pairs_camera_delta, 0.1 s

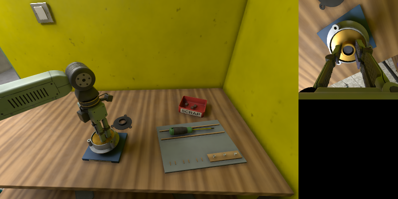R -186 130 559, 6 81 58, 80 31 -51, 33. Base. Camera 511, -6 -81 -58

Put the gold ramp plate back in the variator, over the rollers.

rotation rx=+0.0 ry=+0.0 rz=+0.0 grip=+13 | base forward=+0 left=+0 turn_left=+0.0
